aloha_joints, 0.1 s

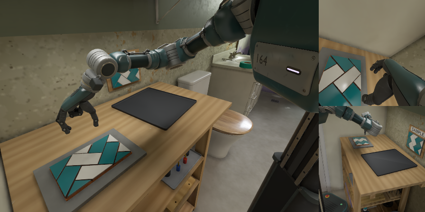R joints 47 46 -57 104 44 -63 31, 570 -130 126, -1 0 -100, 94 34 -1, 71, tips 15 4 124, 24 90 125, 6 89 125, -10 40 66, -21 39 60. Torso joints 812. Base. Camera 294 263 424, 3 -87 -49, -100 -2 -1
[0.817, 0.811, -0.993, 1.816, 0.770, -1.107, 0.545, 0.74, 0.015, 0.004, 0.124, 0.024, 0.090, 0.125, 0.006, 0.089, 0.125, -0.010, 0.040, 0.066, -0.021, 0.039, 0.060, 0.812, 0.000, 0.000, 0.000]

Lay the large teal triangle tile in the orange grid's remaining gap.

done
